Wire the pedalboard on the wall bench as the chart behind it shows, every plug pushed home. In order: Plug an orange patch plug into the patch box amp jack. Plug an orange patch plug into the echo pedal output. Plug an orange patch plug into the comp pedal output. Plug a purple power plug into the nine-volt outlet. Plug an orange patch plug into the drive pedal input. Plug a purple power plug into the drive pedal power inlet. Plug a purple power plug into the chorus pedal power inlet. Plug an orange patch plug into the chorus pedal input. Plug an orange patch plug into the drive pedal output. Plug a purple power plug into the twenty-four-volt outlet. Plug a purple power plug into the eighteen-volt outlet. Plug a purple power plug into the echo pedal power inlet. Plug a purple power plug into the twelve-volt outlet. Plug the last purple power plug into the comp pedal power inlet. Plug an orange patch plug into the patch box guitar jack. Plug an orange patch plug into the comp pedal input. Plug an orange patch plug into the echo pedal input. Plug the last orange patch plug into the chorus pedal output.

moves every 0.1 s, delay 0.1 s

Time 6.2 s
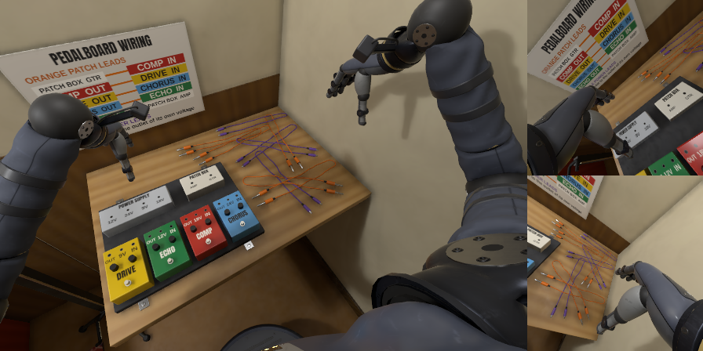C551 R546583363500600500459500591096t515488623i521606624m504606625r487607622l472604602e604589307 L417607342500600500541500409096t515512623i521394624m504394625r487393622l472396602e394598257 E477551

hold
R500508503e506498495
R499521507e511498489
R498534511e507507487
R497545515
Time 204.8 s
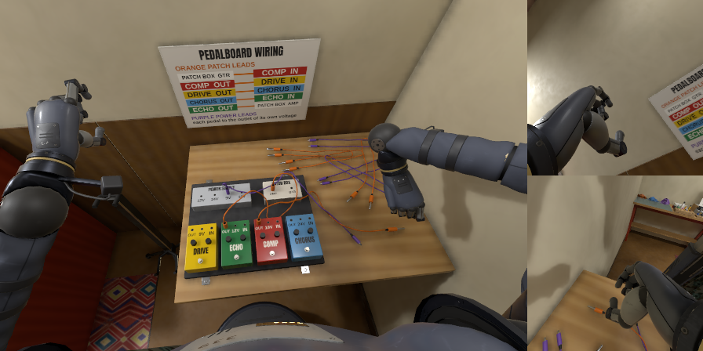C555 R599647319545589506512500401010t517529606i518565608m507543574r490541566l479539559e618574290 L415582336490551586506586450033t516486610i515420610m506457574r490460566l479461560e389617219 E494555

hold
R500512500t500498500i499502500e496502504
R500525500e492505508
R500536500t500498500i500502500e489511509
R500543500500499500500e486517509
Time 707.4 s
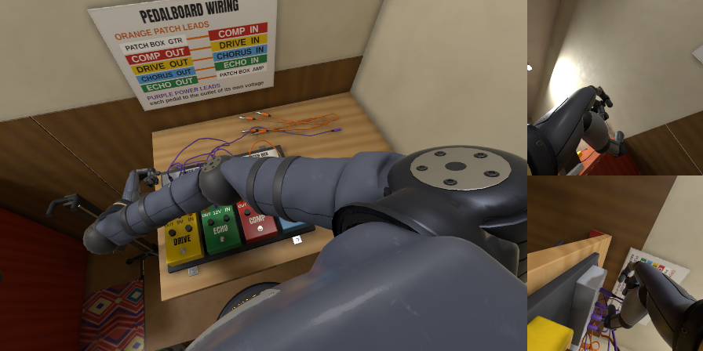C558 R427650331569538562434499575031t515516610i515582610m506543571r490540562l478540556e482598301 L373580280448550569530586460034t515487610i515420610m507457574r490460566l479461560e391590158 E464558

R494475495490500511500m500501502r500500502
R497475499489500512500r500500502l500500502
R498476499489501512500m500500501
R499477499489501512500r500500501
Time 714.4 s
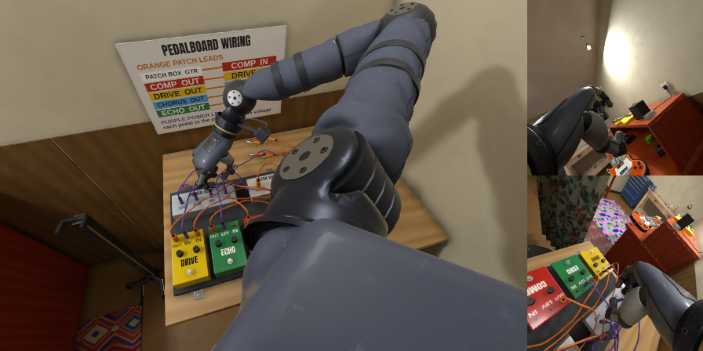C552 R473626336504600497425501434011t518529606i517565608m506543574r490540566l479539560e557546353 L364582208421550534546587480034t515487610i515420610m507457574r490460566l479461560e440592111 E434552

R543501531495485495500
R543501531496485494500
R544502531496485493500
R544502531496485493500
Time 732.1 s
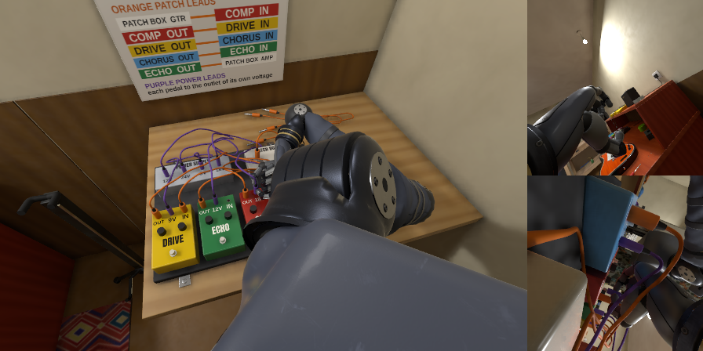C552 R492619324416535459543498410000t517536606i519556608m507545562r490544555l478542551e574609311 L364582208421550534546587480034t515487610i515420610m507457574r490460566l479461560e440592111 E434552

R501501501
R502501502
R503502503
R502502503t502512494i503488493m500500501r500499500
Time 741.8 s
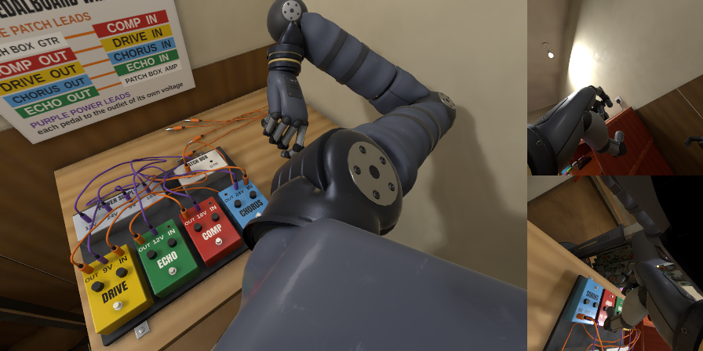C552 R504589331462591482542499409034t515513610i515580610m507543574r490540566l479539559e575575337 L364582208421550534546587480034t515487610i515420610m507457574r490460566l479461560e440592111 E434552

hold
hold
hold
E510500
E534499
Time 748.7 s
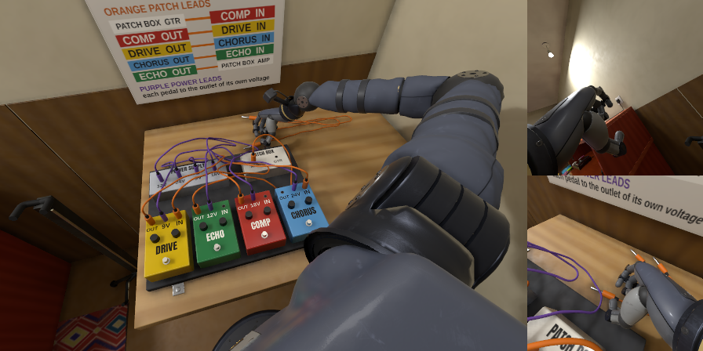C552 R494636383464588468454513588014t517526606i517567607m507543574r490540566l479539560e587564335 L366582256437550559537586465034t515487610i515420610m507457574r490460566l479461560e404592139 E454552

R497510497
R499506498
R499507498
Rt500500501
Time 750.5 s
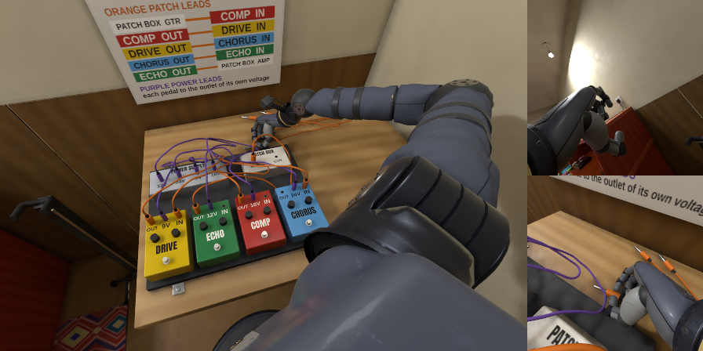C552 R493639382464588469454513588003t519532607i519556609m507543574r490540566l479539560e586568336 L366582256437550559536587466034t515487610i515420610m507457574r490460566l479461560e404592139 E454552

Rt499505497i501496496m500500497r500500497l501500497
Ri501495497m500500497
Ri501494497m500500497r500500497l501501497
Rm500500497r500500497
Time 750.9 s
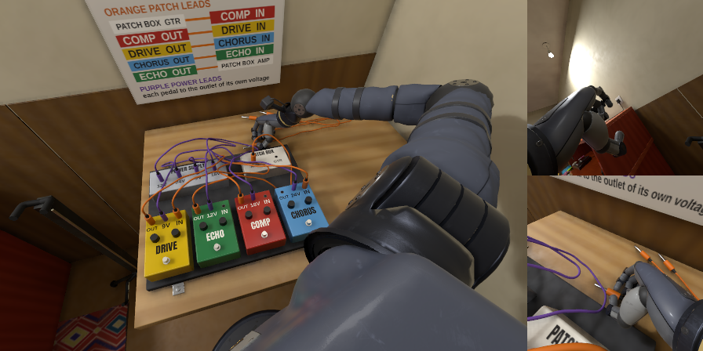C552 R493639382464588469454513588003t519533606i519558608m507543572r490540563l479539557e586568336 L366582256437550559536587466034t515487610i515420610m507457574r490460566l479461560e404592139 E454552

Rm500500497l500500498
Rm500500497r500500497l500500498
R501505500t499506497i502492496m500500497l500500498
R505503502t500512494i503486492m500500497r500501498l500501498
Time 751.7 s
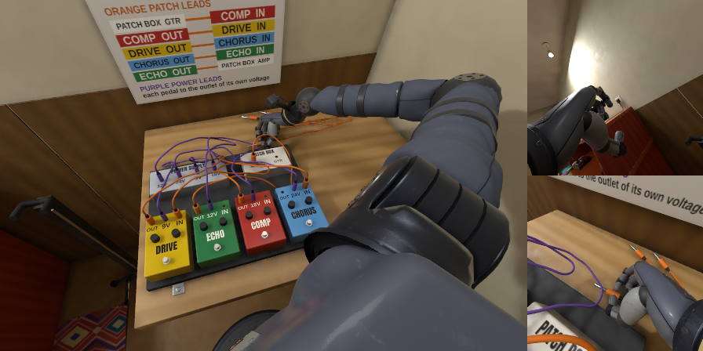C552 R498639384464588468454513588003t520533607i519557608m507544564r490541558l478541552e587564335 L366582256437550559536586466034t515487610i515420610m507457574r490460566l479461560e404592139 E454552

R508501503501500500500t500520487i504481487m500501498l500501499
R504491503t500522485i505480486r500501499
R503480504r499501499
R503471505t500519488i504484489l500500499
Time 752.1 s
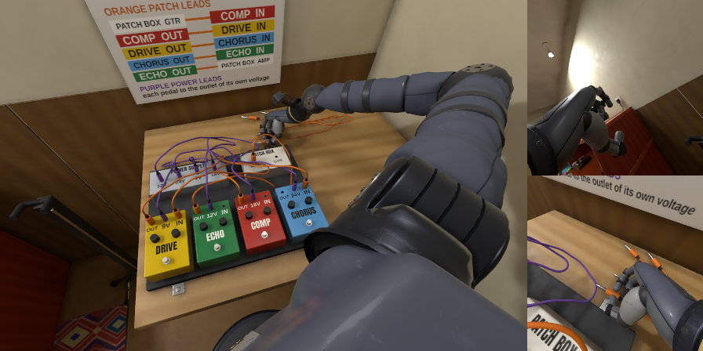C552 R500635386464588469454512588003t520533608i518556608m507545563r490542556l478542551e588559335 L366582256437550559536586465034t515487610i515420610m507457574r490460566l479461560e404592138 E454552

R503470505t499514491i503488492m500500499r500501499
R501481503t499511492i502490494r500501499
R500494501
hold
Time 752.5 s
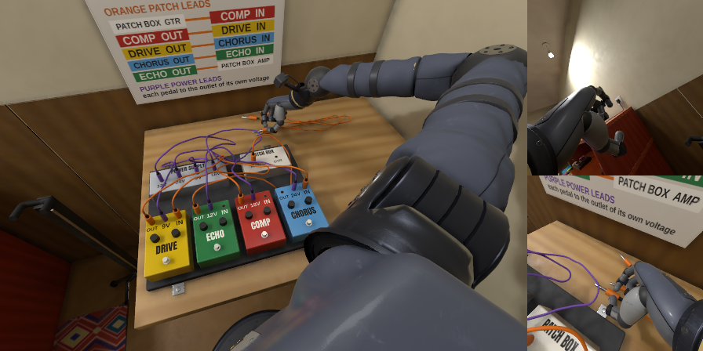C552 R501627387464588469454512588003t519533608i518556608m507545562r490543555l478542551e589554335 L366582256437550559536587466034t515487610i515420610m507457574r490460566l479461560e404592139 E454552

hold
hold
hold
R500490500
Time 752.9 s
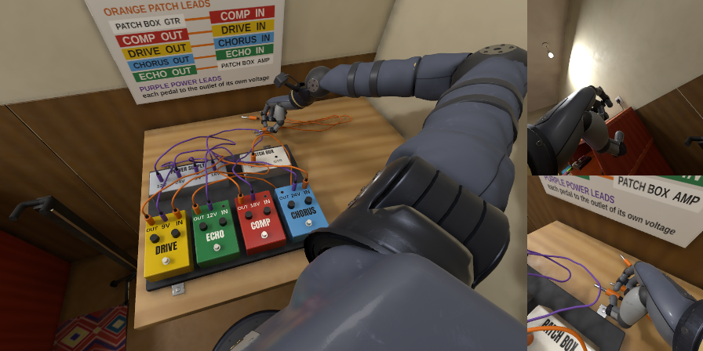C552 R501627387464588469454512588003t519533607i518557609m507545562r490543555l478542551e589554335 L366582256437550559536587466034t515487610i515420610m507457574r490460566l479461560e404592139 E454552

R500480500
R500471500
R500465499501500501500
R500462499
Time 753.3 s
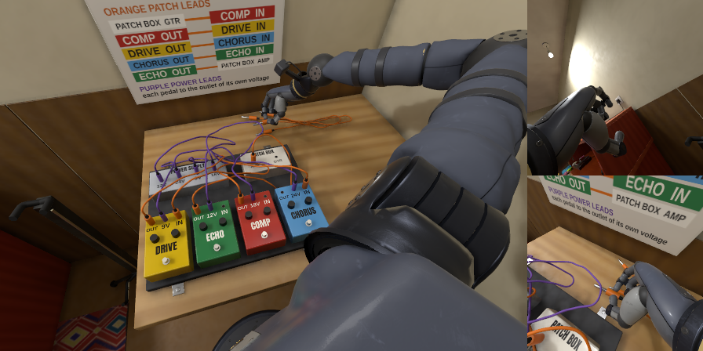C552 R501615387464588470454511588003t519533607i518557609m507545562r490543555l478542551e590545333 L366582256437550559536586465034t515487610i515420610m507457574r490460566l479461560e404592139 E454552

R502463500
R507465501501501501500
R513468501502502501500
R523475501502502501500
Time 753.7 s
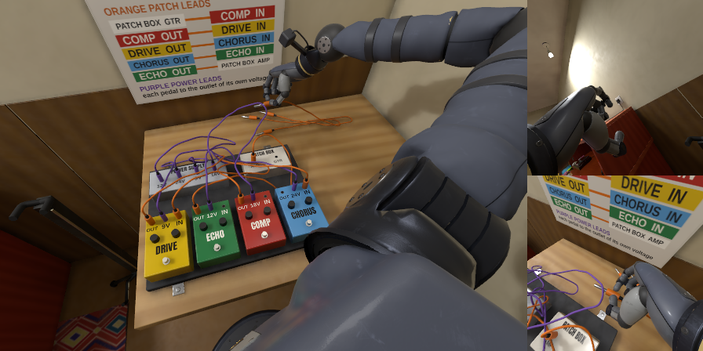C552 R503602388463588472455509589003t519533607i518557609m507545562r490543555l478542551e591538330 L366582256437550559536586465034t515487610i515420610m507457574r490460566l479461560e404592138 E454552

R531484502503503501500
R535496503503503502500
R534506503503503502500
R529517503503503501500
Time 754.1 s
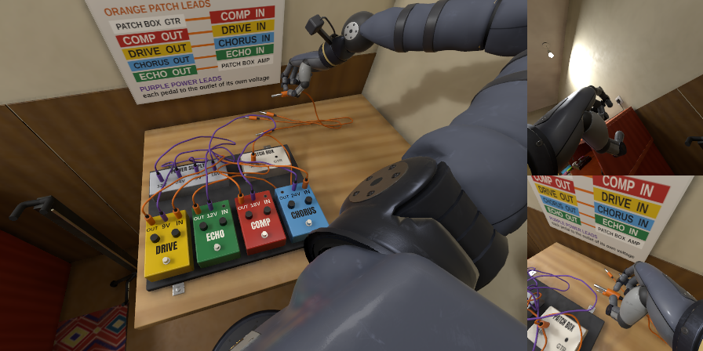C552 R516596389459589477459504591003t519533607i518557609m507545562r490543555l478542551e596530322 L366582256437550560536587466034t515487610i515420610m507457574r490460566l479461560e404592139 E454552

R523525502503502500500
R513532501502501500500
R505536501
R501537501
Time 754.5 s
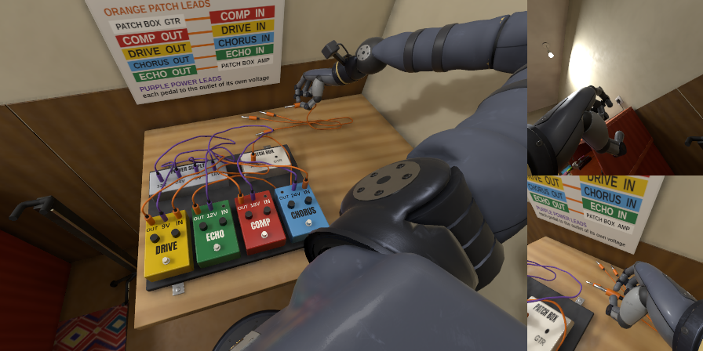C552 R525610390458589482461500592003t519533607i518557609m507545562r490543555l478542550e599535320 L366582256437550559536586466034t515487610i515420610m507457574r490460566l479461560e404592139 E454552

R500537500
R500537500
R500535500501501500500
R500529499
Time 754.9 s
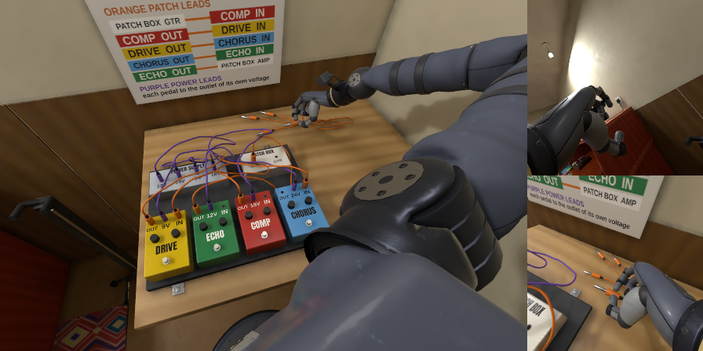C552 R525626390458589482461500592003t519533607i518557609m507545562r490543555l478542551e598543324 L366582256437550559536586465034t515487610i515420610m507457574r490460566l479461560e404592139 E454552

R500522500t498510494m500500501
R500518500t499511494
R500516500t500511494
R500514500i502488493
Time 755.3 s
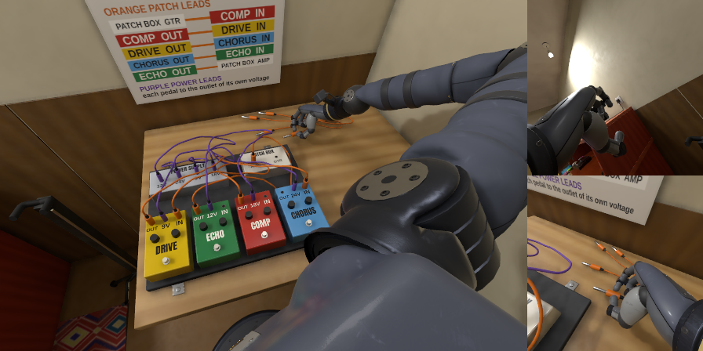C552 R525635390458589483462500592003t517533607i518557609m507545563r490543555l478542550e596547326 L366582256437550559536586465034t515487610i515420610m507457574r490460566l479461560e404592139 E454552

R500512500
R500509500
R501506500
R500504500
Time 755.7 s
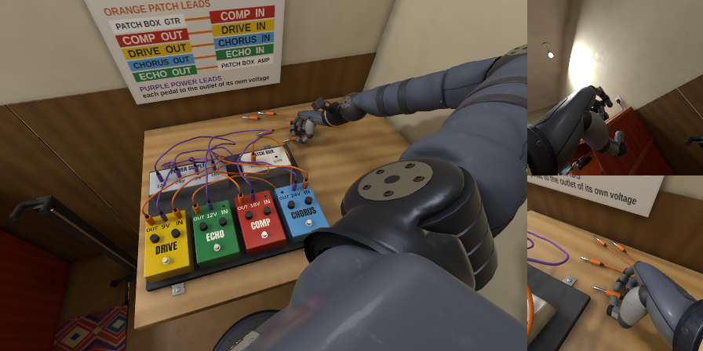C552 R525639390458589483462500592003t518533607i518557609m507545563r490543555l478542551e596550327 L366582256437550559536586466034t515487610i515420610m507457574r490460566l479461560e404592139 E454552

R500505500t501513493i503487492
Rt501515491i503485490
Rt501517490i504483489
Rt501519489i504481487
Rt502521487i505480485
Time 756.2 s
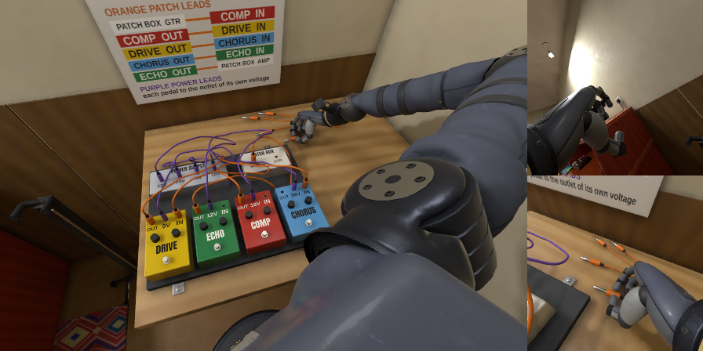C552 R525639391458589483462499592003t518533607i518557609m507545563r490543555l478542551e596550328 L366582256437550560536587466034t515487610i515420610m507457574r490460566l479461560e404592139 E454552

Rt501517490i503483489
R500507499t500506497i501494497
R501509499499500500500t500499500i500501500
R500509499t499497500i499502500
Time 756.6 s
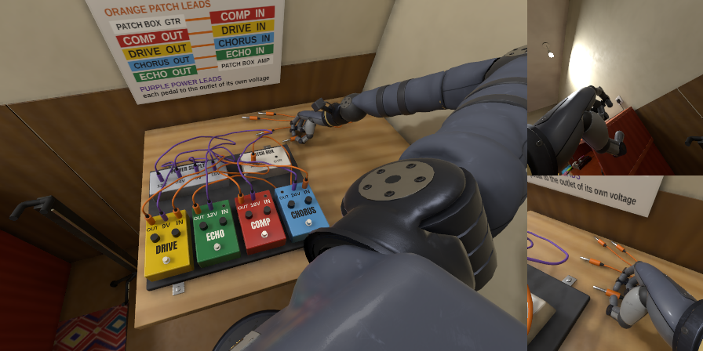C552 R525639391458589483462500593003t519533607i519557609m507545563r490543555l478542550e596551328 L366582256437550560536587466034t515487610i515420610m507457574r490460566l479461560e404592139 E454552

Rt500495502i499504501
Rt499495501i499505500
Rt498489501i498515500m500499505r500498504l501498504
R500499500t498489500i498516499m500498507r500499503l500499503
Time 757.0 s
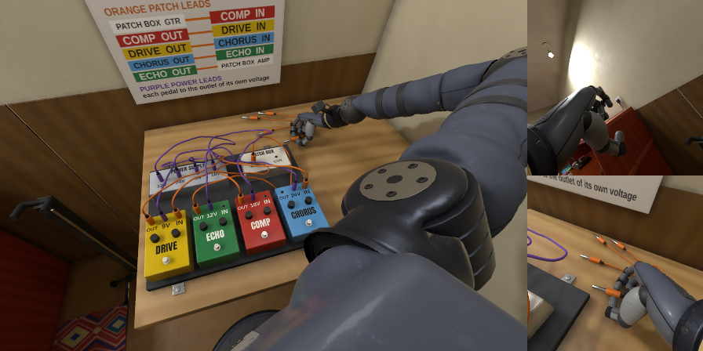C552 R525641390458589483462500593009t519529607i518560608m507545563r490543555l478542551e595551328 L366582256437550559536587466034t515487610i515420610m507457574r490460566l479461560e404592139 E454552

R501494500t497488501i498514499m500498507r500498507l501498506
R504487501t498494499i499504500m499500506r500499504l500499503
R509480503t500503499i500497500m499500505l501498503
R516475506t501506499r500500502l501499503
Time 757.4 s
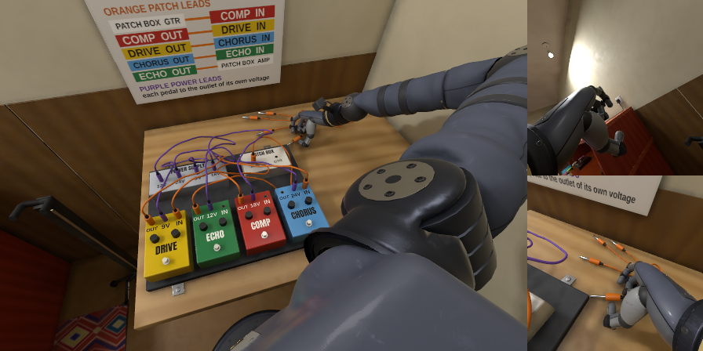C552 R526638390458589482462500592027t516517607i516575607m507543571r490541562l478540556e596549327 L366582256437550559536586465034t515487610i515420610m507457574r490460566l479461560e404592138 E454552

R519473508m500500502r500500502l501500502
R513482505r500500502
Ri500499500r500500502l500500501
R500500500r500500502l500500501
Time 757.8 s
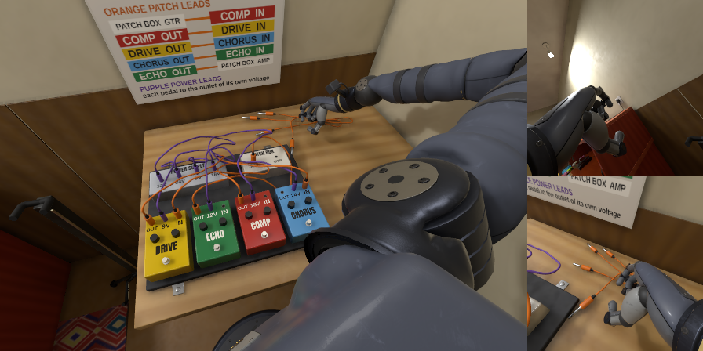C552 R532628393458589483462500593019t517523606i517571607m506543574r490540564l479539558e599545322 L366582256437550559536587466034t515487610i515420610m507457574r490460566l479461560e404592139 E454552

hold
hold
hold
hold
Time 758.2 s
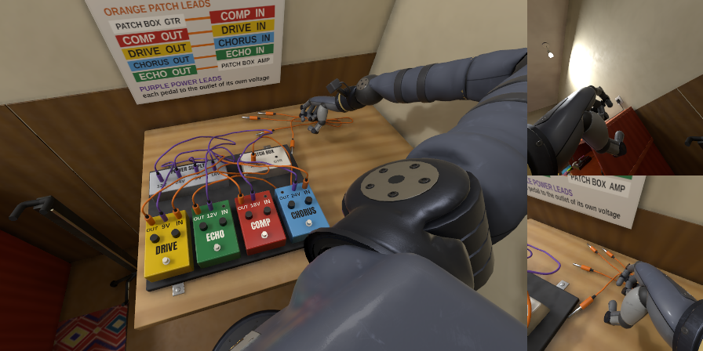C552 R532628393458589482462500593019t517523606i517570607m506543574r490540566l479539559e599545322 L366582256437550559536586465034t515487610i515420610m507457574r490460566l479461560e404592139 E454552

hold
R501500500
hold
hold
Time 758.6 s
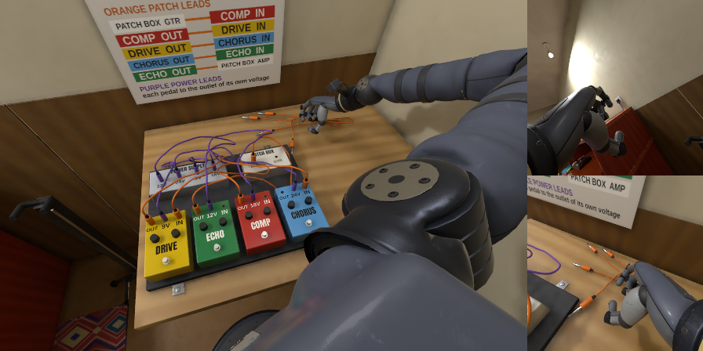C552 R532628393458589482462500592019t517523606i517570607m506543574r490541566l479539559e599545322 L366582256437550559536586465034t515487610i515420610m507457574r490460566l479461560e404592139 E454552

hold
Rt500501500i500499500
Rt500507498i501494498m500500498r500500498l500500499
Rt500502500i500499500m501500500r500499500l501500500
Rt501507498i501493498m500500498r500500498l500501499
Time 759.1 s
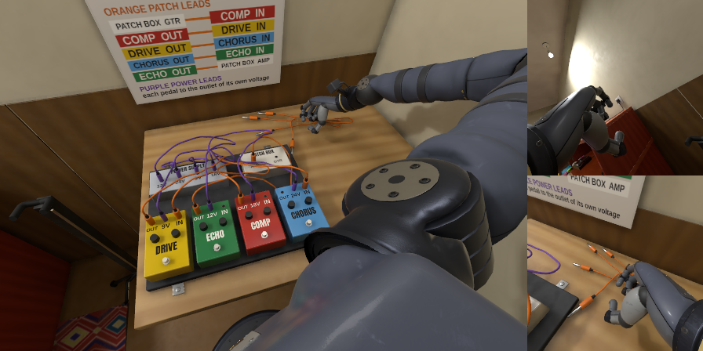C552 R533628393458589482462500592014t517527605i517567606m506543573r490540565l479539559e599545322 L366582256437550559536586466034t515487610i515420610m507457574r490460566l479461560e404592139 E454552

Rt500499501i500500501m500500501r500500501l500500501
Rt500501500i500497500l500501500
Rt500497502i500502502l500500501
Ri500502501
hold
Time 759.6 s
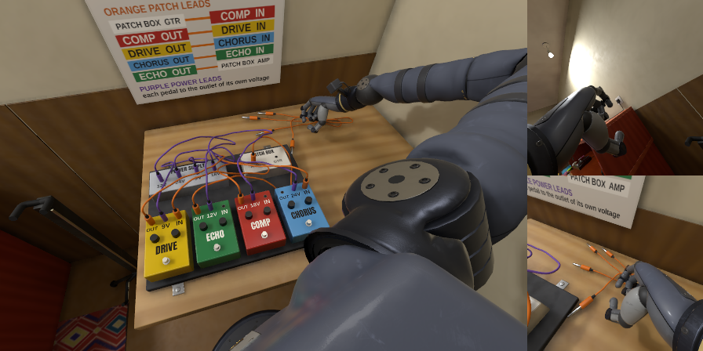C552 R533628393458589482462500593012t517528606i518566607m506543574r490540566l478539559e599545322 L366582256437550559536586466034t515487610i515420610m507457574r490460566l479461560e404592139 E454552

hold
R500487500500499500500
R500473500500497500500
R500461500500495500500
R499454500500493500500
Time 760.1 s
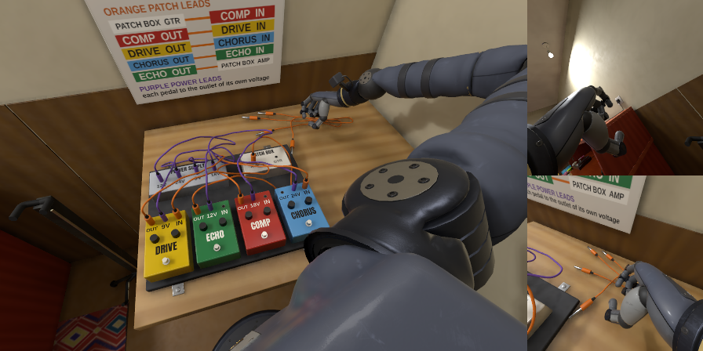C552 R533623393458589482460500592014t517527607i518567608m506543574r490540566l478539560e600543321 L366582256437550559536586465034t515487610i515420610m507457574r490460566l479461560e404592138 E454552

R498451500500490500500e502490494
R497453500500488500500
R495464500500485500500
R493477500500483500500
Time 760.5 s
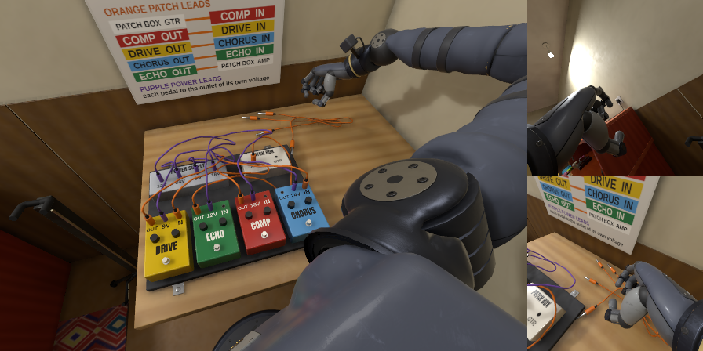C552 R532600393462589475446500584014t517527607i518567608m506543574r490540566l478539560e601540319 L366582256437550559536587466034t515487610i515420610m507457574r490460566l479461560e404592139 E454552

R492488500500483501500
R491496500500483501500
R491499499500482500500
R491500499500482500500
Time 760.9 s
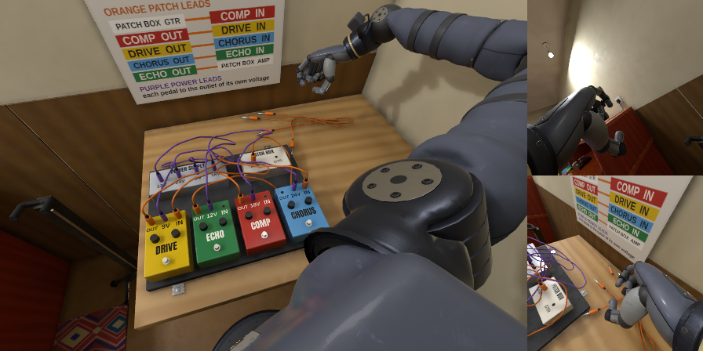C552 R529596392468589467428500569014t517527607i518567608m506543574r490540566l478539560e599545323 L366582256437550559536586466034t515487610i515420610m507457574r490460566l479461560e404592139 E454552

R491500499500483500500
R491502499500483500500
R491508499500483500500
R492517500500483500500
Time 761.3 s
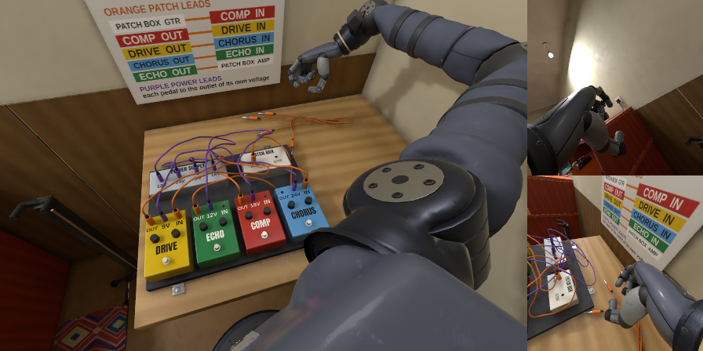C552 R525596392478589460412500548014t517527607i518567608m506543574r490540566l478539560e593552331 L366582256437550559536586466034t515487610i515420610m507457574r490460566l479461560e404592139 E454552

R494531500500486500500
R495543500500489500500
R498549499500492500500
R499548500500495500500
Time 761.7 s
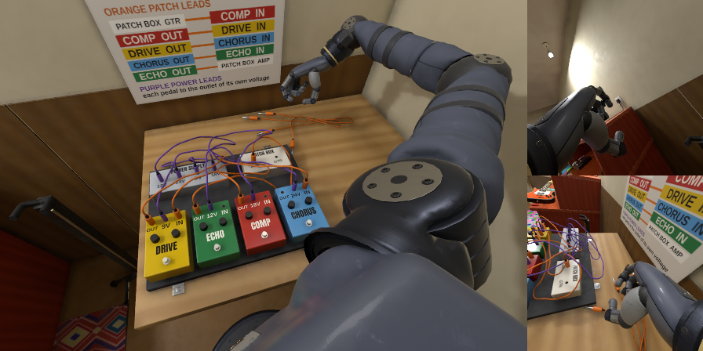C552 R523611391488589456403500526014t517527607i518567608m506543574r490540566l478539560e584561338 L366582256437550559536586465034t515487610i515420610m507457574r490460566l479461560e404592139 E454552

R500539500
R500528500500499500500
R500514500
R500504499
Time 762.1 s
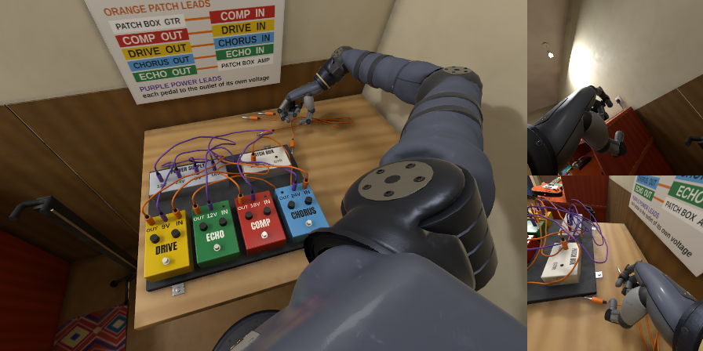C552 R523626391489589456403500523014t517527607i518567608m506543574r490540566l478539560e581565340 L366582256437550559536586465034t515487610i515420610m507457574r490460566l479461560e404592138 E454552

hold
hold
hold
hold
R499513489500502499500
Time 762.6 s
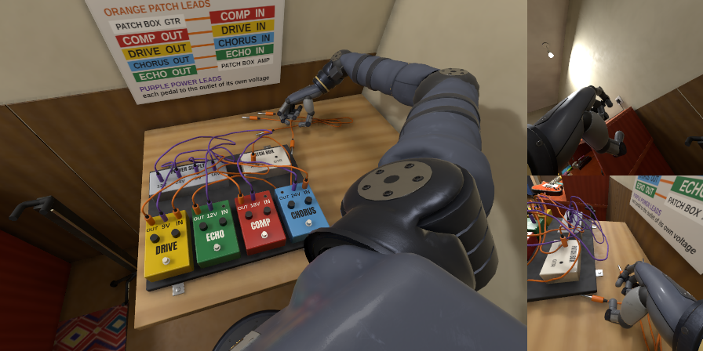C552 R523627391490589456403500523014t517527607i518567608m506543574r490540566l478539560e581566340 L366582256437550559536586466034t515487610i515420610m507457574r490460566l479461560e404592139 E454552

R499525478500504499500
R499526480
R499521489
R499516494
